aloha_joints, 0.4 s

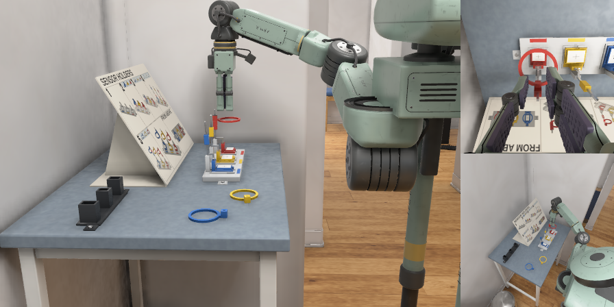R joints 93 112 -78 65 -74 108 158, 547 -495 159, 2 -1 -100, 1 100 -1, 24. Torso joints 575. Base. Camera 420 823 369, 8 -96 -26, -100 -8 -2
[1.618, 1.959, -1.364, 1.136, -1.293, 1.889, 2.760, 0.20, 0.575, 0.000, 0.000, 0.000]

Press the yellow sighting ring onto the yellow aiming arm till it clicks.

[1.641, 1.966, -1.353, 1.152, -1.285, 1.895, 2.759, 0.20, 0.575, 0.000, 0.000, 0.000]
